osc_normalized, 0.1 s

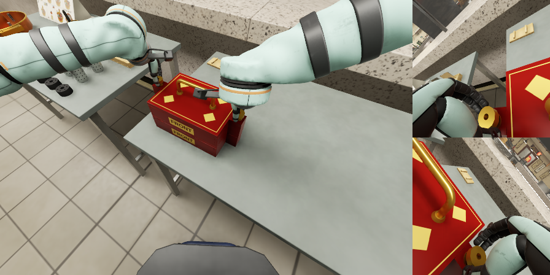R 507 -66 140, 0 -1 -100, 94 -34 0, 31, tips 13 18 104, 20 61 105, 6 62 106. L 643 181 140, -1 -2 -100, -99 -16 1, 32, tips 14 -17 104, 20 -62 105, 6 -62 105. Base. Camera 202 5 472, 56 3 -83, 4 -100 -1

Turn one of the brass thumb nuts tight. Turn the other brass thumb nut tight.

[-0.004, -0.002, -0.002, 0.001, 0.013, 0.350, 0.21, 0.000, 0.000, 0.000, 0.000, 0.000, 0.000, 0.000, 0.000, 0.000, 0.001, -0.005, -0.001, 0.008, -0.002, 0.345, 0.20, 0.000, 0.000, 0.000, 0.000, 0.000, 0.000, 0.000, 0.000, 0.000, 0.000, 0.000, 0.000]
